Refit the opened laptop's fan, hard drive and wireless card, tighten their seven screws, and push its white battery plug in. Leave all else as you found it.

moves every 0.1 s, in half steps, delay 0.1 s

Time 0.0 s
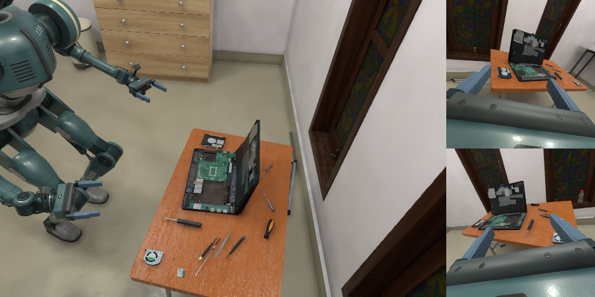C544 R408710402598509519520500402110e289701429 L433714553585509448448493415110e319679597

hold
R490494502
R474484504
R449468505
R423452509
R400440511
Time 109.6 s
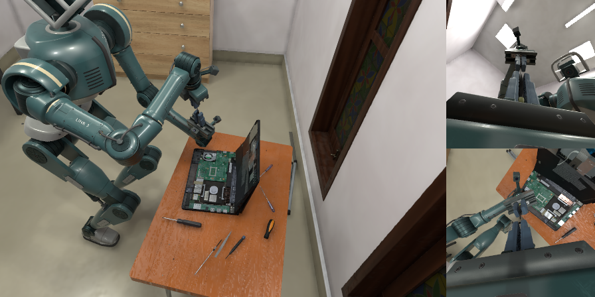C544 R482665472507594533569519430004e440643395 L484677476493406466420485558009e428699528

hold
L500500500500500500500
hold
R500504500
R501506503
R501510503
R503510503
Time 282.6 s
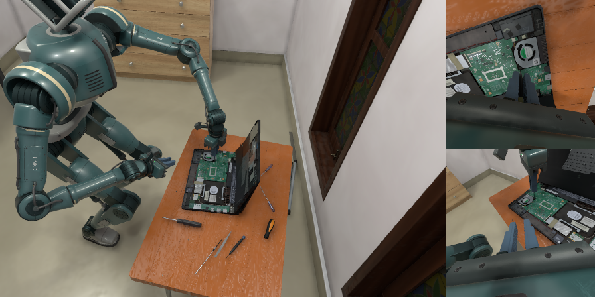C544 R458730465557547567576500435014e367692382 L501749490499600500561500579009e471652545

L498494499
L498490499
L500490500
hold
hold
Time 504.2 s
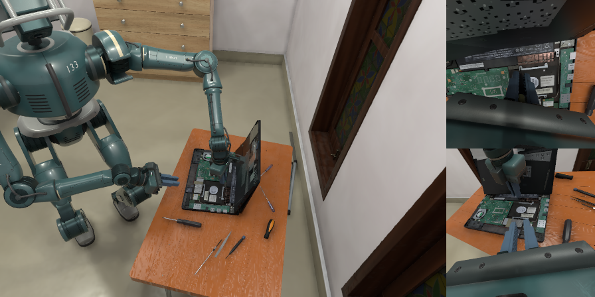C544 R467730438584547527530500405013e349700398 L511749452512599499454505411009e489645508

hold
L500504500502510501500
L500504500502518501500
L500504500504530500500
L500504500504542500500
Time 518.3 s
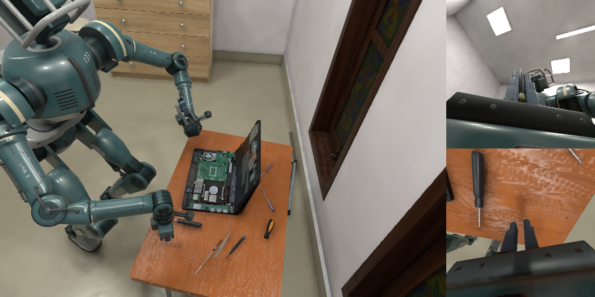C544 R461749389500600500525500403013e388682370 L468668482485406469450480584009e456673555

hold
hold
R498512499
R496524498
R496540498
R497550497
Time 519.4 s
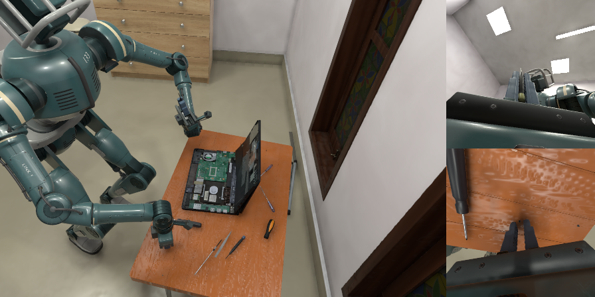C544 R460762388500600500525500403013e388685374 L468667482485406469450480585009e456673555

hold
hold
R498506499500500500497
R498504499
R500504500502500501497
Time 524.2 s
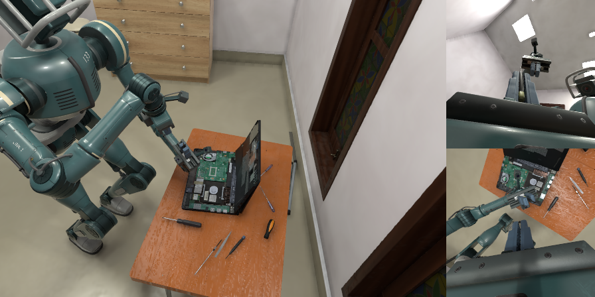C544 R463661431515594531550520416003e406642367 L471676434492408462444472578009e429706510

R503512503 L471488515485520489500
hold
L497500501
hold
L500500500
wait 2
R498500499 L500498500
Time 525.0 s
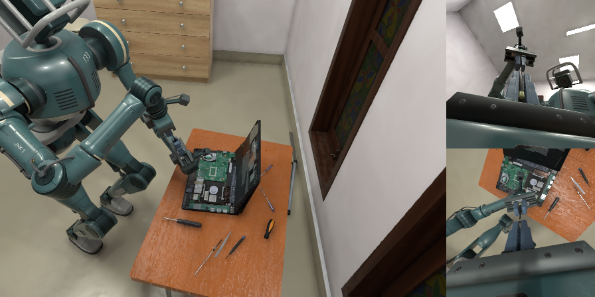C544 R463662432515594531550520416003e406643367 L467675436485406469450480584009e430705509

hold
hold
hold
B500500497
B500500487
B501500472
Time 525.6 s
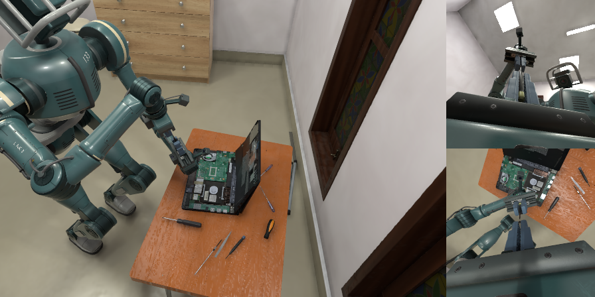C544 R462662430515594531549520415003e404643366 L467674434484406469451480585009e431705508

B501500456
B502500443
L498500499 B502500434
B502500428
B501500427
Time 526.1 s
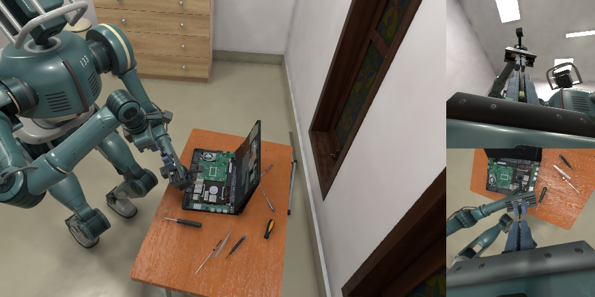C544 R452662410521594527530520407003e382643359 L457675413478406473469480593009e437705493

B501501429
R500500500 B502501435
B502500445
B501500458
B500500472
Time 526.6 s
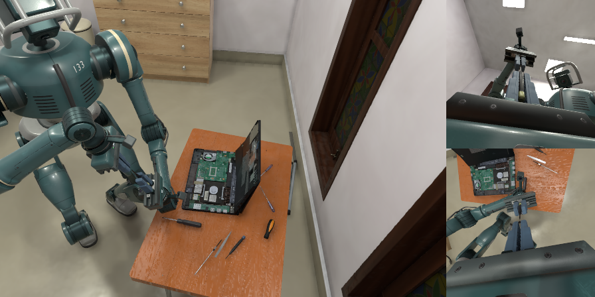C544 R436662391527594522509520402003e357643357 L442675393473406479490480598009e440705475

hold
hold
hold
hold
hold
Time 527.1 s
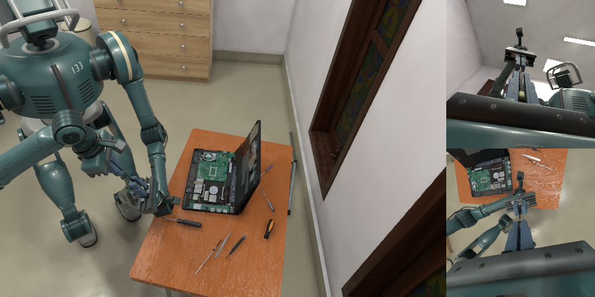C544 R435662390527594521507520402003e354643358 L440675392473406479492480598009e440705474

L500500500494478495500
R502502501 L500500500487456490500
R504504502 L500500500483448488500
R504506502 L500500500485452489500
L500500500490468493500
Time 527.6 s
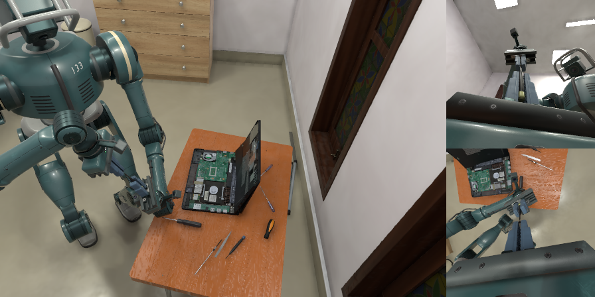C544 R435663390527594521507520402003e355644358 L440675392472406479459491591009e437706474

R500502500
hold
hold
R502502501
R502504501
R502504501
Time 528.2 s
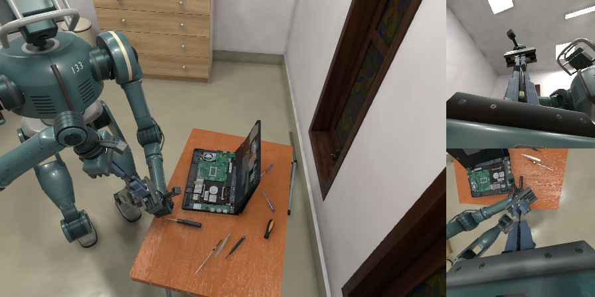C544 R435663391527594521507520402003e355644358 L440675392473406479454494589009e436706473

hold
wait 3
R500500500502504501500
R500500500502508501500
R500500500500502500500
R500500500498494499500
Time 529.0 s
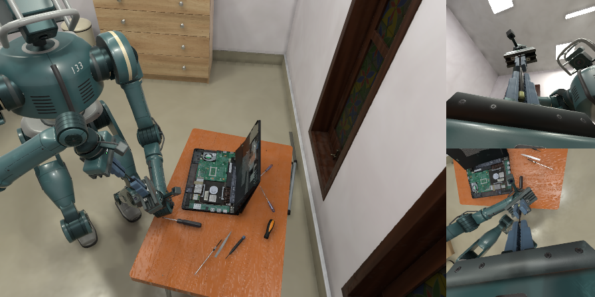C544 R436664391528594521504521402003e355644358 L440675392473406479454494589009e436706473

hold
hold
hold
R502500501500500500510
hold
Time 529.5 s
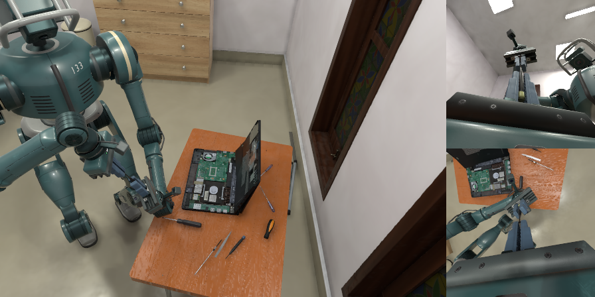C544 R436664391527594521507520402004e355644358 L440675392473406479454494589009e436706473

R500502500
hold
hold
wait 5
L502506501
L504512502
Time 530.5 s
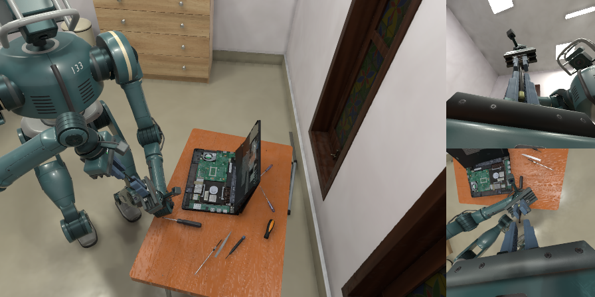C544 R436664391527594521507520402013e355644358 L440675392473406479454494589009e436706473

L512516497505506502500
L521516488515514507500
L536508470528530515500
L548498454542546524500
L557488438556558532500
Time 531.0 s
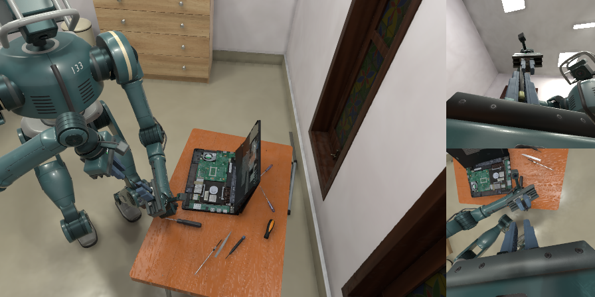C544 R436664391527594521507520402013e355644358 L447677387476409467475473593009e440705473

L561484429563564540500
L561490429568564549500
L561498433567560555500e564478529
L560512442567554561500
L560520446567548566500
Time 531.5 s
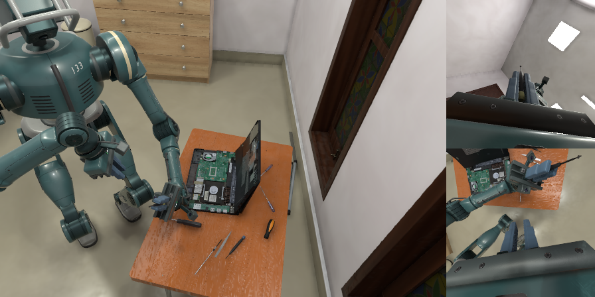C544 R436664391527594521507520402013e355644358 L463676369484430431545432558009e455700479

L559532457567540570500
R500498500 L560540466567532575500
R496488498 L561550477565522580500
R495478498 L560558488563514584500
R495468502503494497500 L561566501560506585500
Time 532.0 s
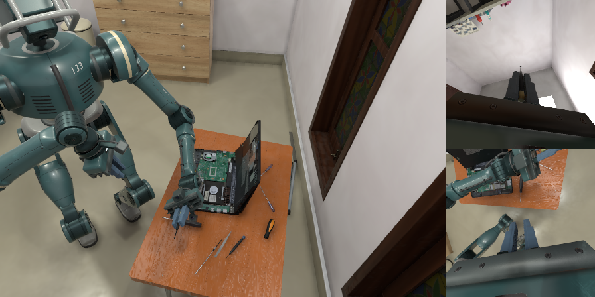C544 R435662390527594521507520402013e355643358 L479687361496473404593465506009e470691487

R498468514510486493500 L562570513559496587500
R508482541521472483500 L563574526559486587500
R523504570532458473500 L560576541558478586500
R539524597542448462500 L561578554552470583500
R550536613551446451500 L558576566551460581500
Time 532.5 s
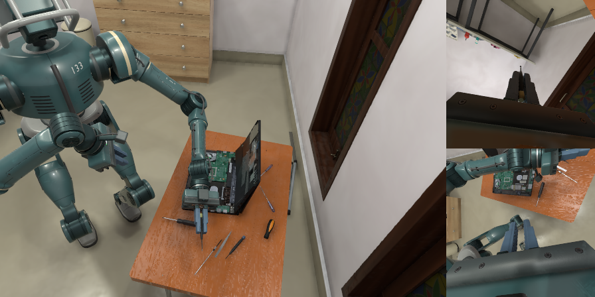C544 R439660404533580550540536415013e356652360 L495706369510527404591537520009e480680496

R559540615556458440500 L553576581550452578500
R566540605556476431500 L548572592549446575500
R574548582550502430500 L545568604547438570500e502496525
R579562558540524437500 L539560612547432566500e507488523
R576584530522540451500 L532554622546426558500
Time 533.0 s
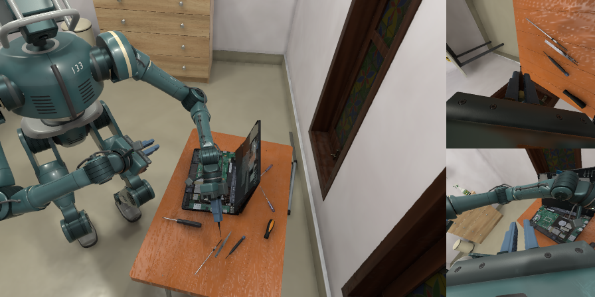C544 R457671428556524580573533439013e356687380 L507724394518574435530559575009e479680503

R568604509507550466500 L525546628545422556500
R552622493490554484500e460566572 L517540635547420550500
R533632485480552500500e461546552 L507532638547418546500
R514640484470544513500e464534541 L501526632544420538500
R496640485466536522500e469528543 L497524617540430532500
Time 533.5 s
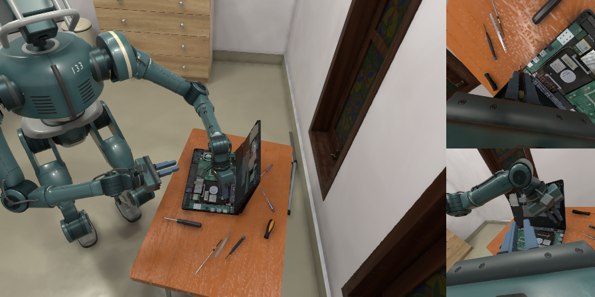C544 R469702428586521547544517412013e347703397 L510734428509598482449521584009e480678509

R483630488466528526500e474528552 L495528588531448523500
R478618490468522527500 L496532557522464514500
R482586492475514521500 L498530528510482507500
R486556496483508514500 L500522509
R493528497492504507500 L500512500
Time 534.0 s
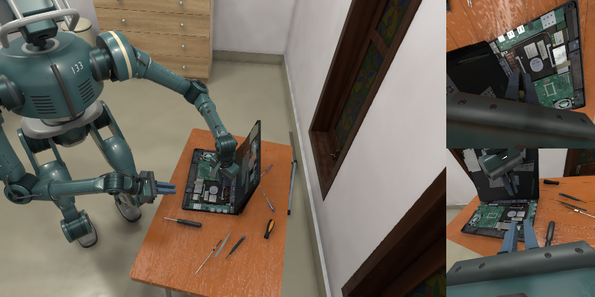C544 R465728426586545523526501403013e342708409 L510741442500600500426500567009e480678510

hold
hold
L500500500
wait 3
R502498501
hold
hold
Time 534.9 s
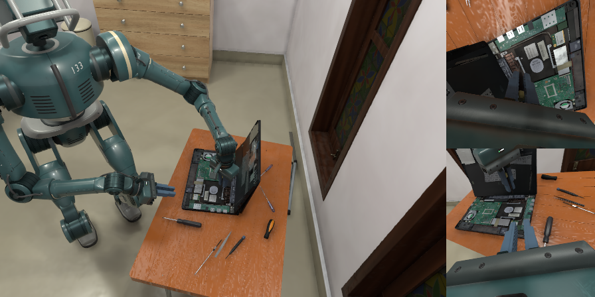C544 R465729425586547523525500403013e342708409 L510741442500600500426500568009e479679510

hold
Le508488502
Le519470502
Le525460503
L500500500500500500500e523458502
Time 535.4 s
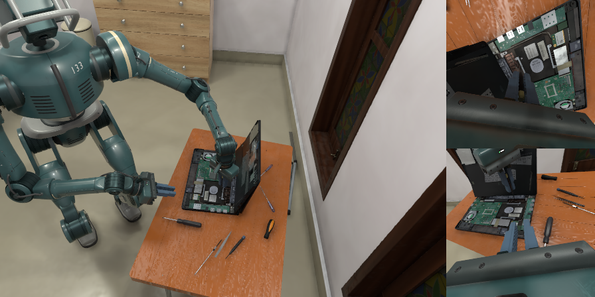C544 R465729425586547522525500403013e342708409 L510741442500600500426500568009e483674511

Le522460499
Le521460498
Le517464497
R500500500 Le516462494
Le516460494
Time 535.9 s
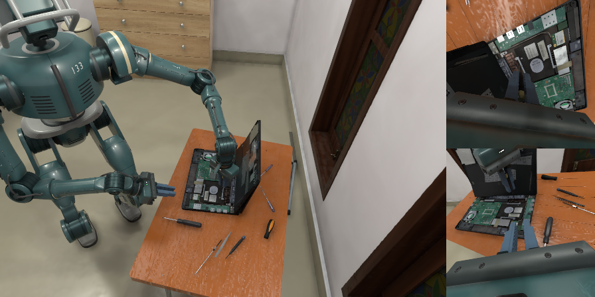C544 R465729425586547522525500403013e342708409 L509741442500600500427500568009e488663510

L501500503e514464493
Le513466491
Le512466488
Le512464488
Le510468487
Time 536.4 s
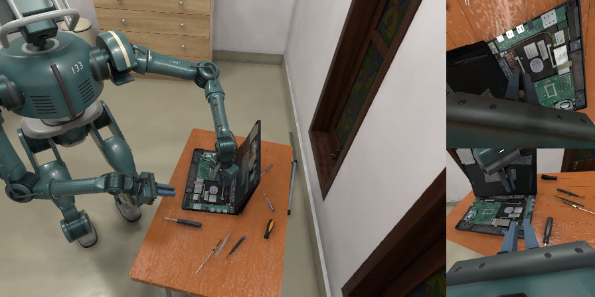C544 R465729425586547523525500403013e342708409 L510741442500600500426500568009e491654507

Le508470486
Le507468484
Le507466484
Le507466481
Le505472485
